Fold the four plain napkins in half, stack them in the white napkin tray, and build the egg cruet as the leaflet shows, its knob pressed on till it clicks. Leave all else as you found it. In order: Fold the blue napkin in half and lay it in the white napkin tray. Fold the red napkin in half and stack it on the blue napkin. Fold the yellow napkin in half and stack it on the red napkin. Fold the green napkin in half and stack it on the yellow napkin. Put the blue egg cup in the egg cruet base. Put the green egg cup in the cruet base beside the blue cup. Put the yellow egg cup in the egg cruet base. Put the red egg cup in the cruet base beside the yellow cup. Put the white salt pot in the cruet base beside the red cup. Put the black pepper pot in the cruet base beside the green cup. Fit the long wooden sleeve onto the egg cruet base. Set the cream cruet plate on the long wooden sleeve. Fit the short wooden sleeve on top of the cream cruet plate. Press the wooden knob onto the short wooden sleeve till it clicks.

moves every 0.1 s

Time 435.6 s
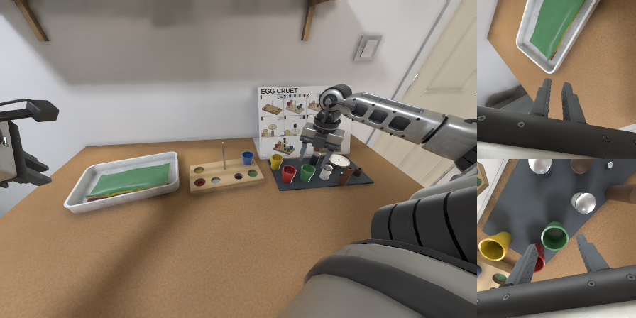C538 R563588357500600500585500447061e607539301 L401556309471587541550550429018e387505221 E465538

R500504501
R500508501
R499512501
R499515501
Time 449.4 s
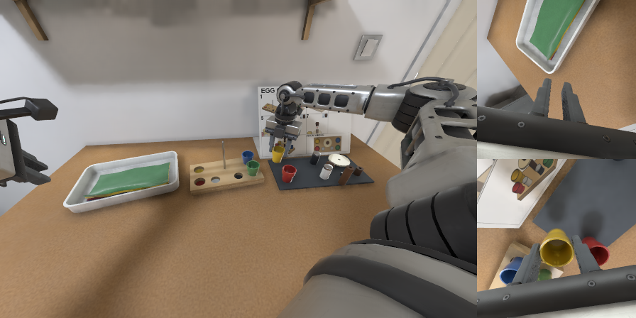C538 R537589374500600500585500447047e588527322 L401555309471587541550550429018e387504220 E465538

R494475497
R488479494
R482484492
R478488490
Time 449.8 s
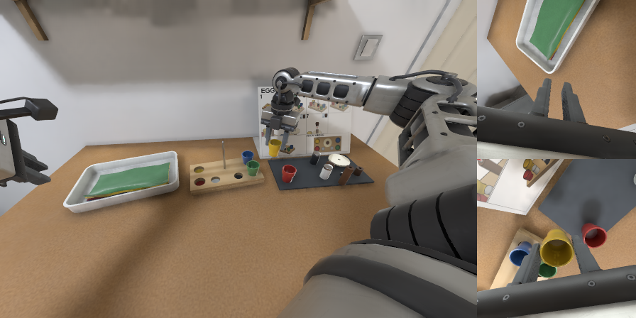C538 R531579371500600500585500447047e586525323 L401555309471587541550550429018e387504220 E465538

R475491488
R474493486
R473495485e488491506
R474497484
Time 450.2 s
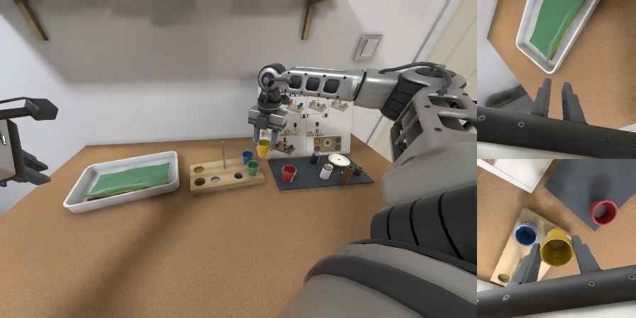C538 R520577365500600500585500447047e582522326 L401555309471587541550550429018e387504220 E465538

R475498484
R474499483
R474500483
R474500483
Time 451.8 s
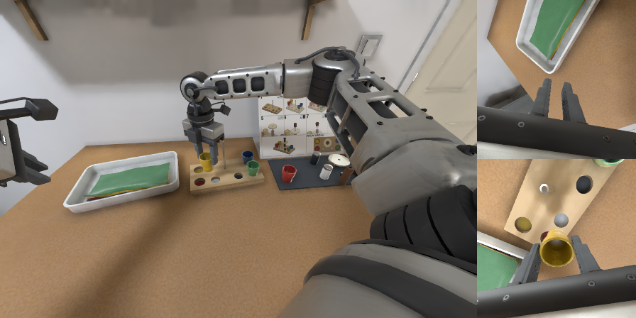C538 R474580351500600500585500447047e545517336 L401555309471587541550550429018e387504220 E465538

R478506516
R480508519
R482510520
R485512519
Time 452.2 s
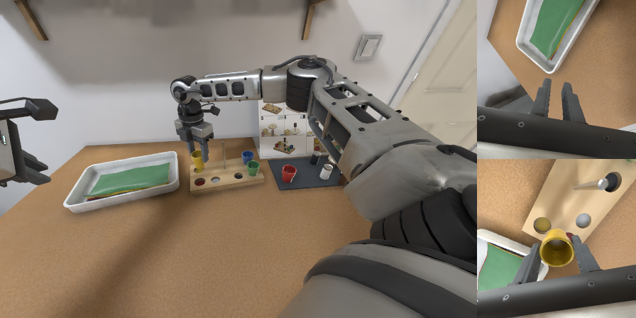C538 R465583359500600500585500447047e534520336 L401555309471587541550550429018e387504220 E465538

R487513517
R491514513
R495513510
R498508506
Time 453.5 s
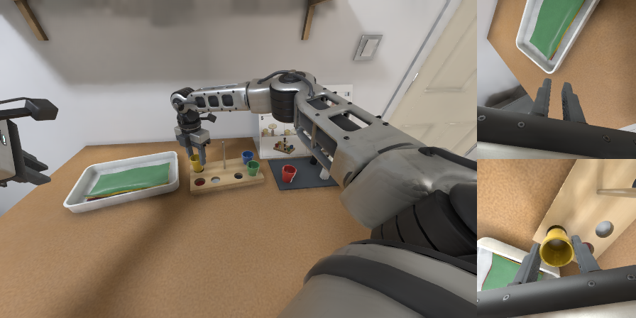C538 R462592364500600500585500447047e527526335 L401555309471587541550550429018e387504220 E465538

R500505500
R500505500
R500505500
R500505500
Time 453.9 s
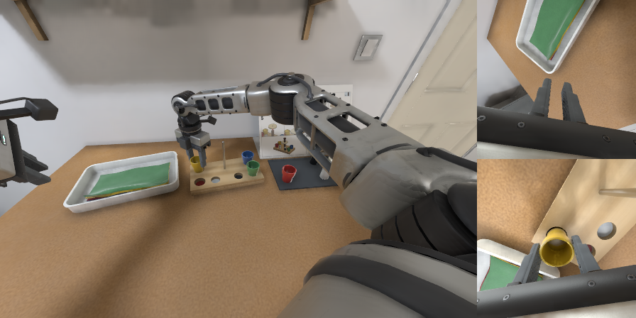C538 R462594365500600500585500447047e527527335 L401555309471587541550550429018e387504220 E465538

R500505500
R500505500
R500505500
R500505500
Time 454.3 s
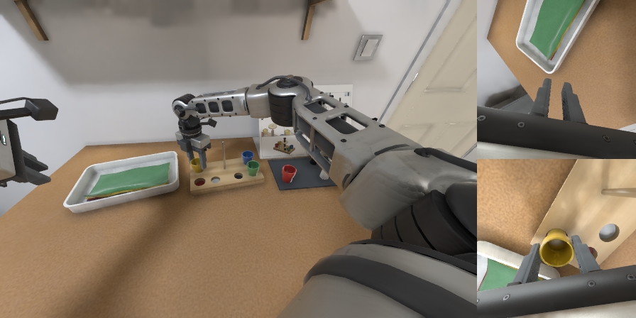C538 R462596365500600500585500447047e527528335 L401555309471587541550550429018e387504220 E465538

R500504500
hold
hold
R500500500
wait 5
R501500500500500500514
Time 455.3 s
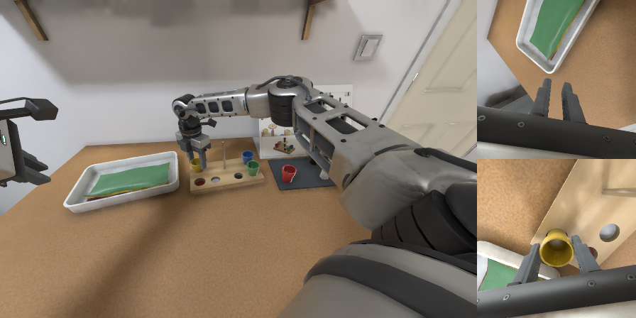C538 R462596365500600500585500447047e527528335 L401555309471587541550550429018e387504220 E465538

hold
hold
hold
R500498500
R500495500
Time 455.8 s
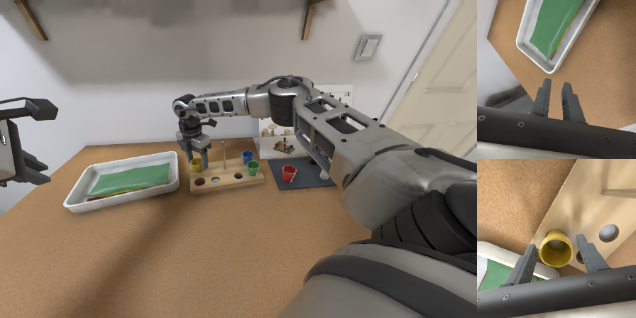C538 R462596365500600500585500447061e527528335 L401555309471587541550550429018e387504220 E465538

R500490500
R500486500
R499484500
R499483500
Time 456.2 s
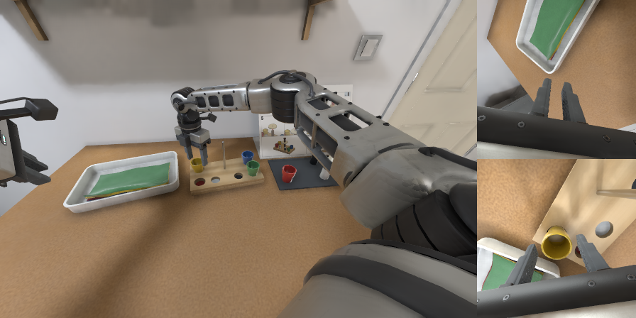C538 R462591365500600500585500447061e527525335 L401555309471587541550550429018e387504220 E465538

R500485500
R500488500
R500493499
R500497500
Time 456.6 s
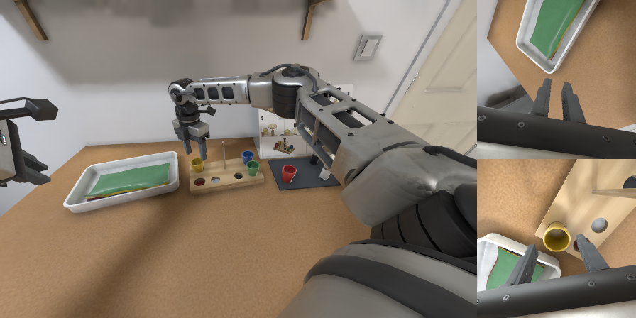C538 R462585365500600500585500447061e527523335 L401555309471587541550550429018e387504220 E465538

hold
R500500500
hold
R503499495
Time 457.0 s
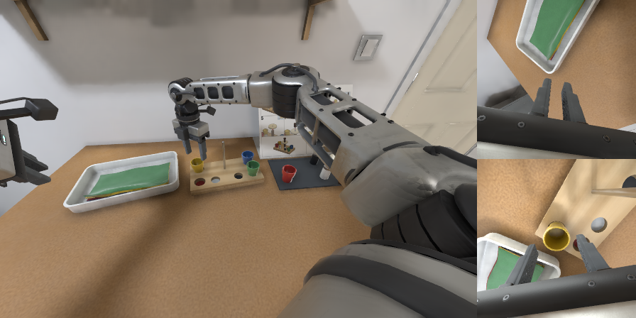C538 R462585364500600500585500447061e528523335 L401555309471587541550550429018e387504220 E465538

R508498485
R514498478
R519498474
R525498474
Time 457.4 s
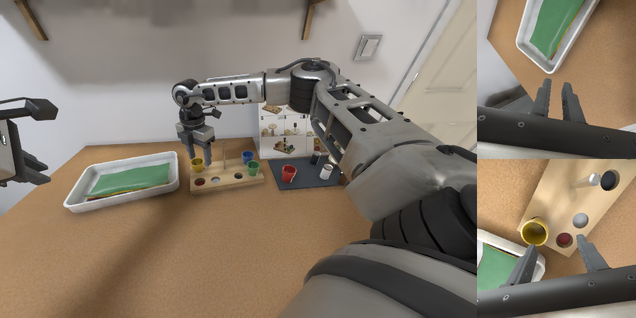C538 R468584355500600501585501447061e536521336 L401555309471587541550550429018e387504220 E465538

R530497477
R535498482
R539499487e541496496
R542500492
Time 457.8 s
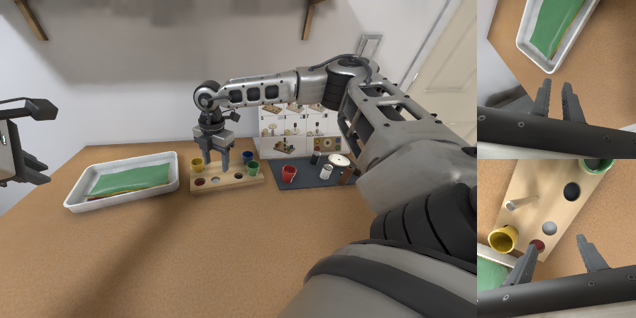C538 R484584348499600501585501447061e553519335 L401555309471587541550550429018e387504220 E465538

R542500496
R542501500
R543502503
R543503506
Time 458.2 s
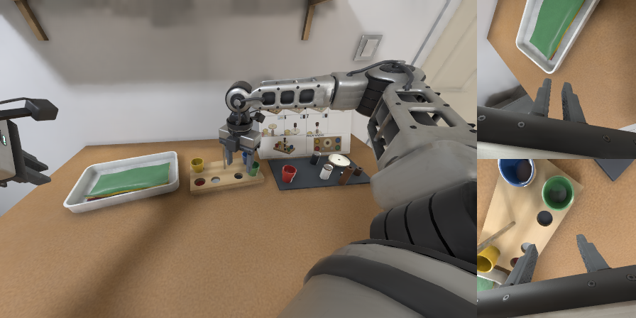C538 R502584348499600500585501447061e570522331 L401555309471587541550550429018e387504220 E465538

R543503507
R543503507
R543503508
R542503508
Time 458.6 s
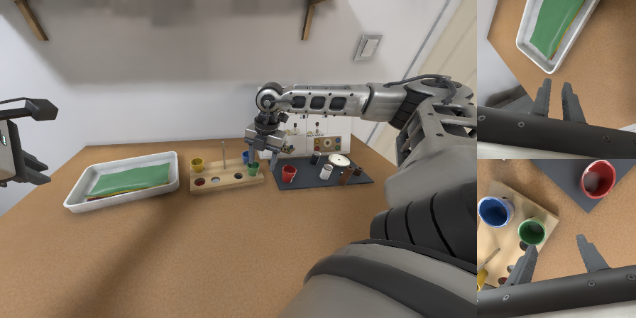C538 R518585351499600500585501447061e586526324 L401555309471587541550550429018e387504220 E465538

R542503508500501499500
R541503507
R540503507
R536502507
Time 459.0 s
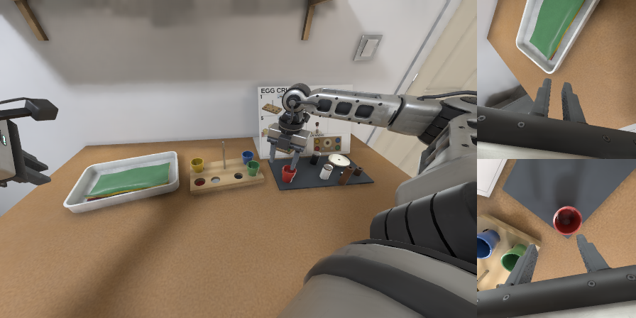C538 R538587354500600500585500447061e597531315 L401555309471587541550550429018e387504220 E465538

R531502506
R521502504
R510501502
hold
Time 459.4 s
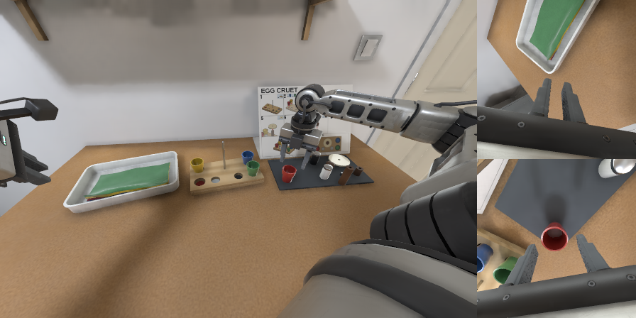C538 R546587356500600500585500447061e601534310 L401555309471587541550550429018e387504220 E465538

hold
hold
R499504500
R499508500
R499512501
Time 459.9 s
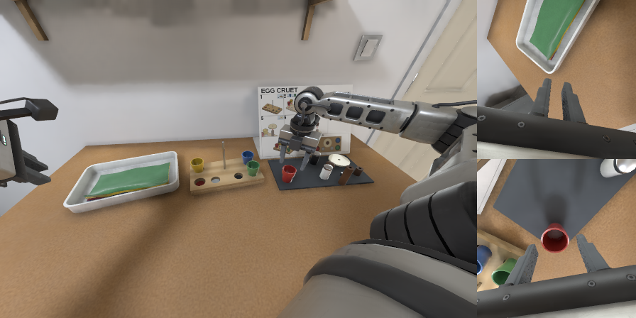C538 R545589356500600500585500447061e601534310 L401555309471587541550550429018e387504220 E465538

R499515501
R500517501
R500516500
R500514500
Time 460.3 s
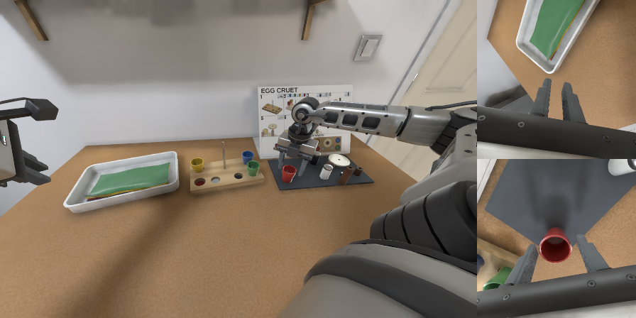C538 R545596356500600500585500447061e601534310 L401555309471587541550550429018e387504220 E465538

R500510500
R500505500
hold
hold
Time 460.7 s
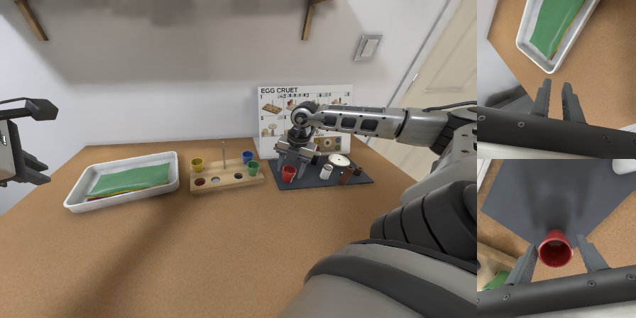C538 R545598356500600500585500447061e600534311 L401555309471587541550550429018e387504220 E465538

R500500500500500500497
hold
R500500500500500500497
hold
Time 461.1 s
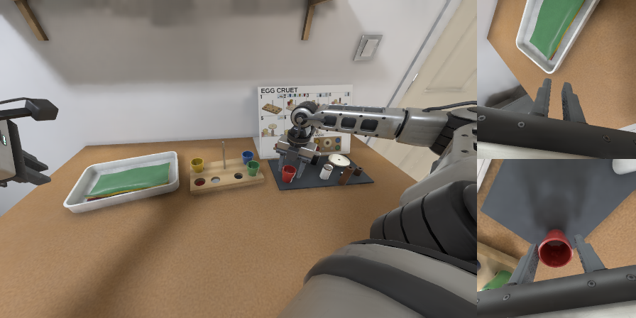C538 R545598356500600500585500447055e600534310 L401555309471587541550550429018e387504220 E465538

R500500500500500500497
hold
R500500500500500500497
hold
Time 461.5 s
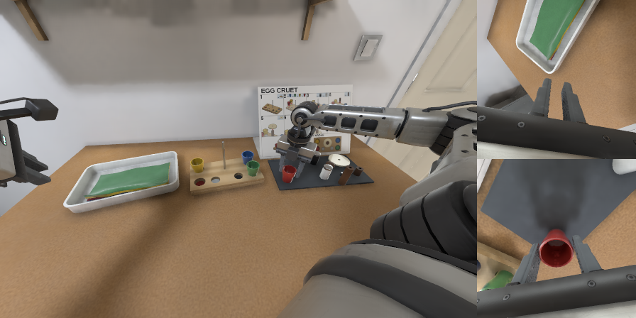C538 R545598356500600500585500447049e600534310 L401555309471587541550550429018e387504220 E465538

R500500500500500500497
hold
R500500500500500500497
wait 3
R500491500
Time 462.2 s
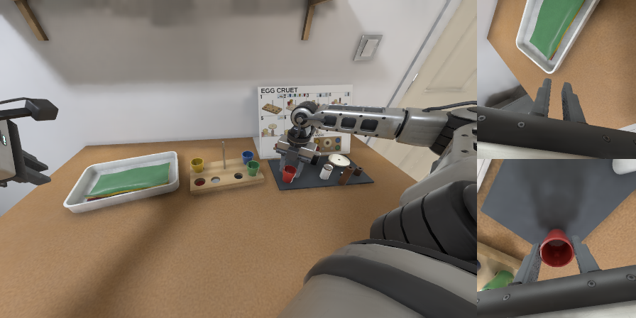C538 R545598356500600500585500447046e600534310 L401555309471587541550550429018e387504220 E465538

R500482500
R499476500
R499475499
R496474499
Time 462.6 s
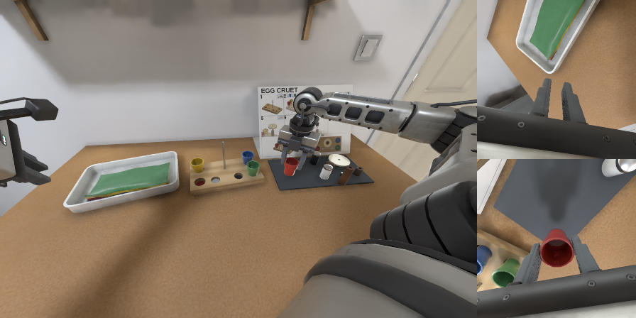C538 R545588356500600500585500447046e601533310 L401555309471587541550550429018e387504220 E465538

R491475498
R484478496
R479483494
R475488493
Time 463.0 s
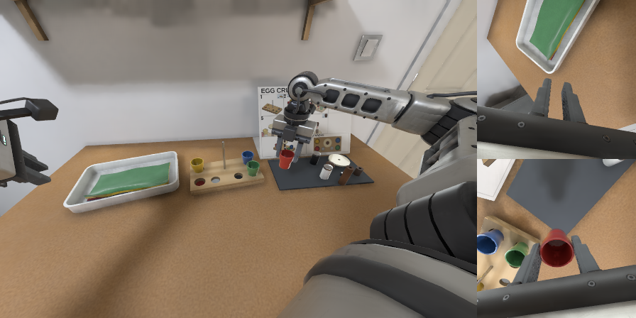C538 R538579354500600500585500447046e598531313 L401555309471587541550550429018e387504220 E465538

R472491493e485488513
R470495494e483486515
R469497494
R469499494
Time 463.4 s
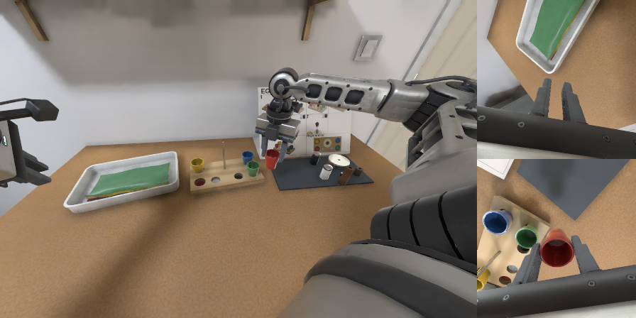C538 R525577351501600500585500447046e591527320 L401556309471587541550550429018e387504220 E465538

R469499494
R469500495
R469500495
R468500495
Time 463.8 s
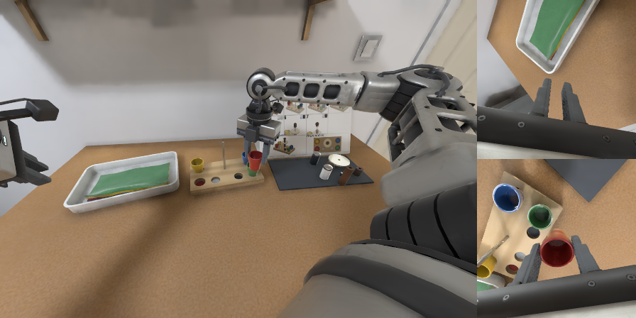C538 R513577349501600500585499447046e581523326 L401556309471587541550550429018e387504221 E465538

R468500494e474490512
R469500494e475489510
R469500495
R469502497
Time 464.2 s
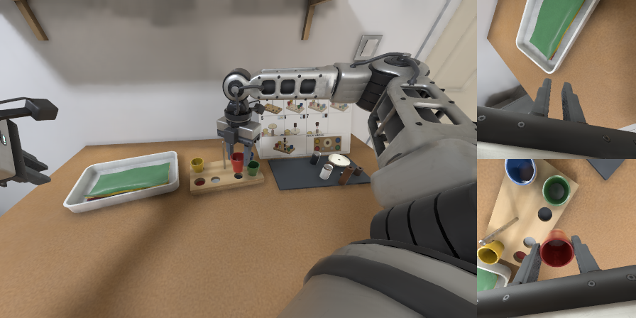C538 R498577347501600500585500447046e570519331 L401555309471587541550550429018e387504220 E465538

R468503498
R469505499
R469505500
R469506500
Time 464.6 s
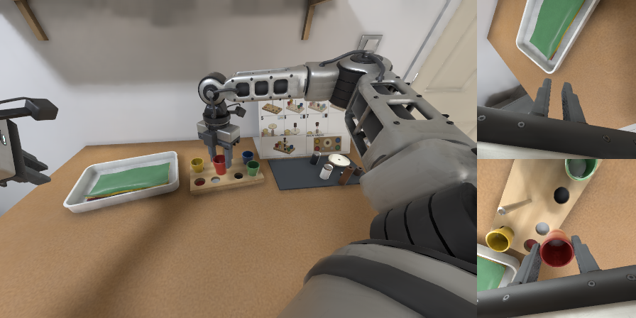C538 R484579346501600500585500447046e557518335 L401555309471587541550550429018e387504220 E465538

R469506501
R470508502
R471509503500500501500
R475511503
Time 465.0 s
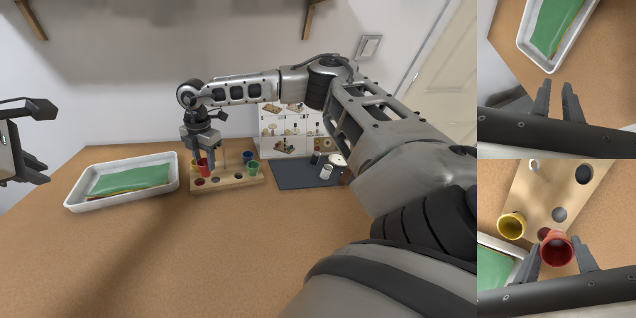C538 R472583347500600500584500446046e544519336 L401555309471587541550550429018e387504220 E465538

R479513504
R486515504
R491514503e489504500
R496509502e493501500
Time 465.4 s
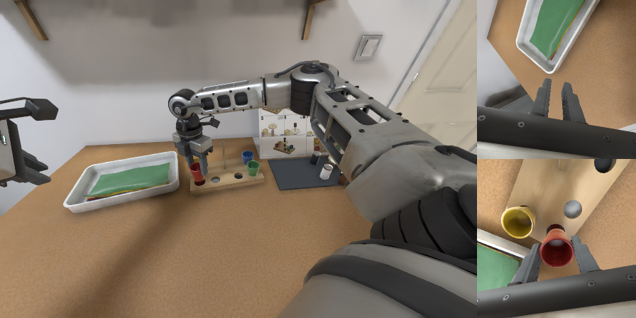C538 R466589348500600500585500447046e536522336 L401555309471587541550550429018e387504220 E465538

hold
hold
hold
R501501500
R501503500
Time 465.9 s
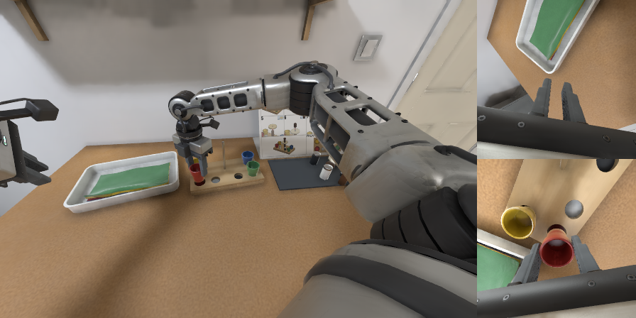C538 R466590349500600500585500447046e536522336 L401556309471587541550550429018e387504221 E465538

R500504500
R500505500
R500505499
R500505499
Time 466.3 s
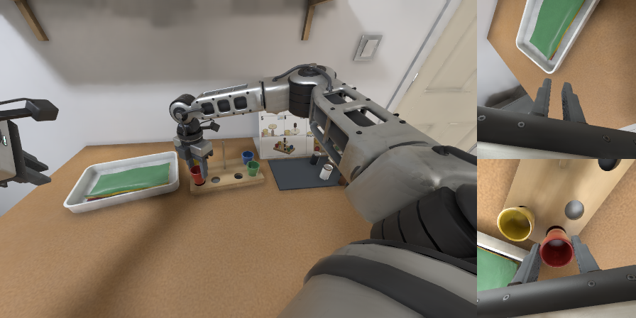C538 R466592348500600500585500447046e536523336 L401556309471587541550550429018e387504220 E465538

R500505500
R500505501
R500505500
R500505500
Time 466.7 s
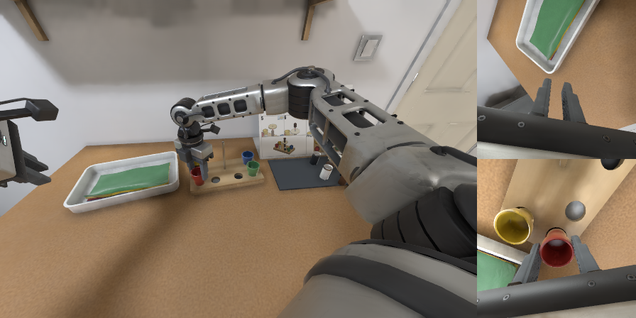C538 R466594348500600500585500447046e536524337 L401556309471587541550550429018e387504220 E465538

R500505500
R500505500
R500505500
R500505500
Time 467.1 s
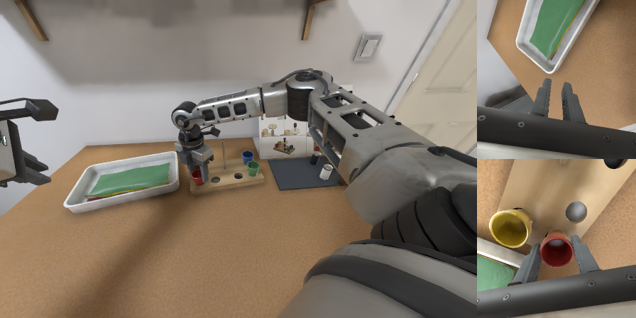C538 R466596349500600500585500447046e536525337 L401556309471587541550550429018e387504220 E465538

R500503500
R500500500
hold
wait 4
R500500500500500500515
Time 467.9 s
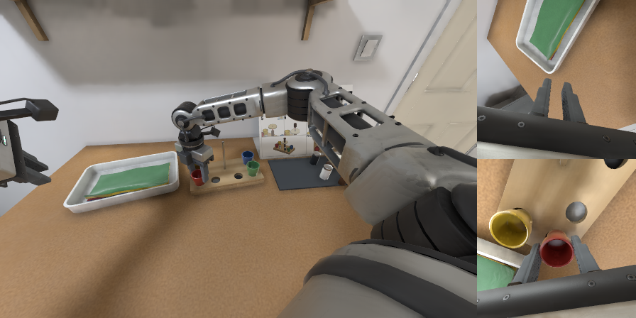C538 R466596349500600500585500447047e535525337 L401556309471587541550550429018e387504220 E465538

hold
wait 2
R500499500
R500496500
R500491500
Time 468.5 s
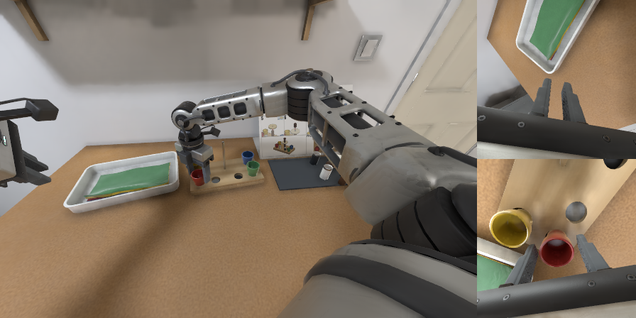C538 R466596349500600500585500447061e536525337 L401556309471587541550550429018e387504220 E465538

R500487500
R500484500
R500483500
R500484500
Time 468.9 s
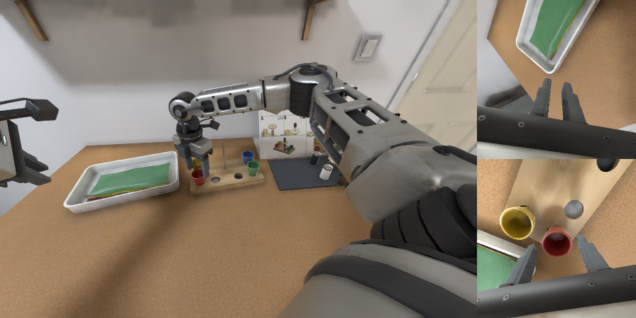C538 R466590349500600500585500447061e536522336 L401556309471587541550550429018e387504220 E465538

R500488500
R500491500
hold
R500499500
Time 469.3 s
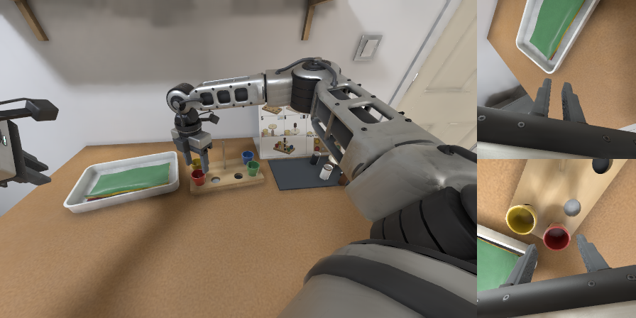C538 R466585349500600500585500447061e537521336 L401556309471587541550550429018e387504220 E465538

hold
hold
R511499498500501500497
R524497496
R533496496500502500497
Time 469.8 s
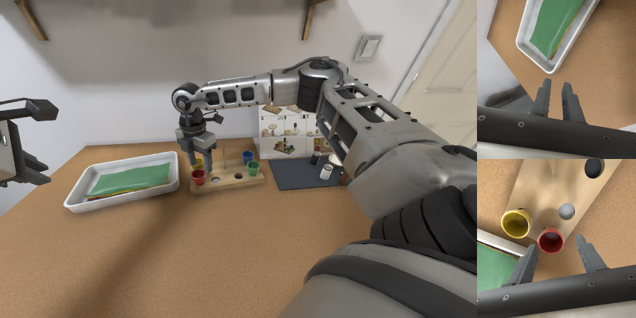C538 R471585348500600500584500446058e542520336 L401556309471587541550550429018e387504220 E465538

R537496495500503500500
R541496496500503500497
R544496498500503499500
R545497501500503499497
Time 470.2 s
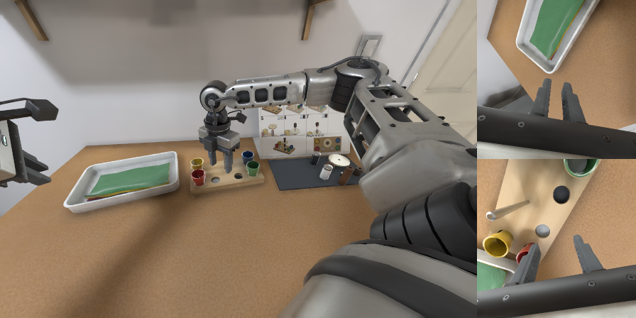C538 R488583346500600501582500442052e559520335 L401556309471587541550550429018e387504220 E465538

R545499503499503500500e541502488
R545499505500503500497
R545499506500503500500
R545500507500503499497
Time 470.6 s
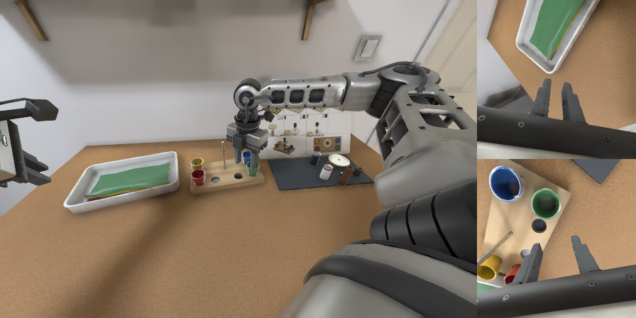C538 R507583348499600501579501439046e577523328 L401556309471587541550550429018e387505220 E465538

R544500507500504499500
R544500507500504499500
R545500507500503500500
R545500507500503500500
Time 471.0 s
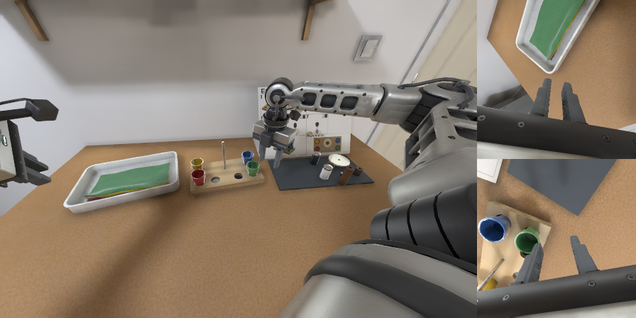C538 R524583351500600500576500435043e592528319 L401556309471587541550550429018e387504220 E465538

R545499507500503499500
R544499507500504499500
R544500507500504500500
R545500506500503500500
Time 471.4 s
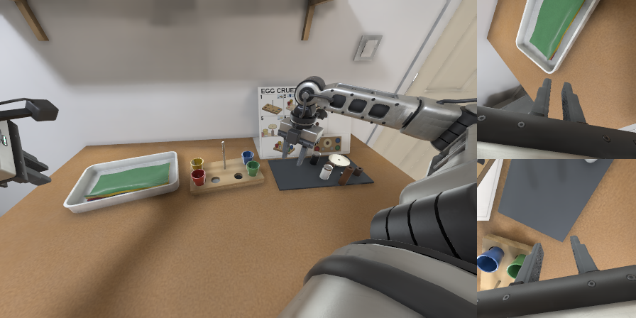C538 R546582354500600500572501431043e602534309 L401556309471587541550550429018e387504220 E465538

R545500507500503499500
R544502507500503499500e512512480
R543504507500503500500e510512482
R542507506e508511484
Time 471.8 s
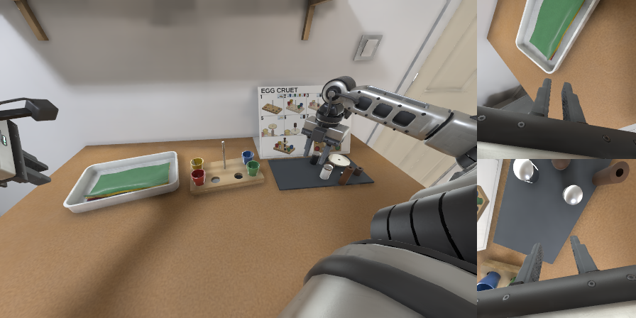C538 R562583356500600500570500428043e608539299 L401555309471587541550550429018e387504220 E465538

R539509505e507509485
R533509505
R527508505
R516505503500500499500
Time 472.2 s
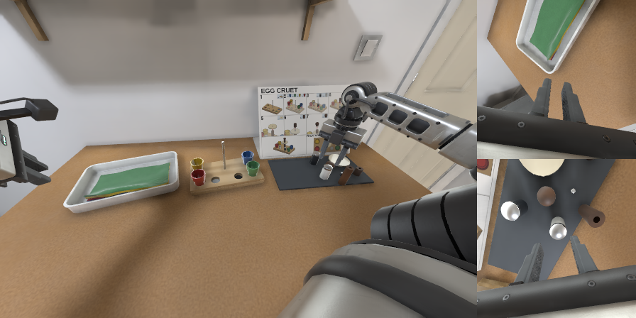C538 R579587359500600500569500427043e610542294 L401555309471587541550550429018e387504220 E465538

hold
hold
hold
R499503500
